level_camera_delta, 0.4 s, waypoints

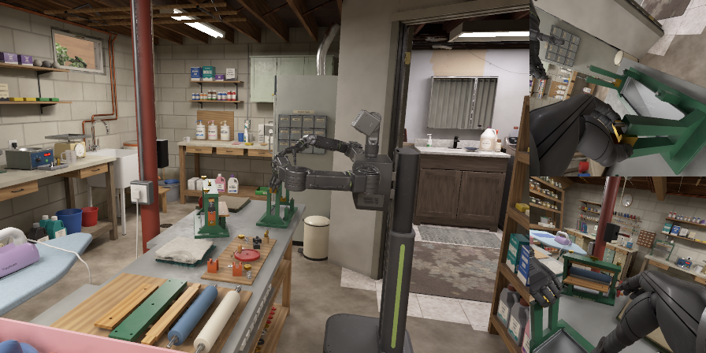R 135 343 2104, -25 84 -48, -96 -26 4, 81, tips 13 -10 103, 18 89 104, 3 90 105, -11 90 102, -24 88 86. L 59 466 1903, -38 92 10, -32 -3 -95, 24, tips 13 -21 104, 18 -58 105, 4 -58 105, -11 -57 102, -24 -55 92. Base. Camera 667, 0 20 98, 100 -2 0

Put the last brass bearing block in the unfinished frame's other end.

R500500500500500500500 L501509499512501537485t500479493i500511497m500505499r500504499l500499500 B500500500
